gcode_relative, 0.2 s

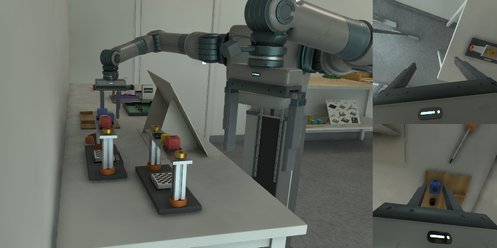R 260 -633 49, 0 0 -100, 78 -63 0, 54. L 772 299 213, 0 1 -100, -23 -97 -1, 128. Base. Camera 1401 563 427, -80 -55 -24, -57 82 5

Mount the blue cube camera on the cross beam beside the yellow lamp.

T1 G91 G1 X-0.3 Y0.2 Z0.4 A0.0 B0.0 C0.0 S0.0
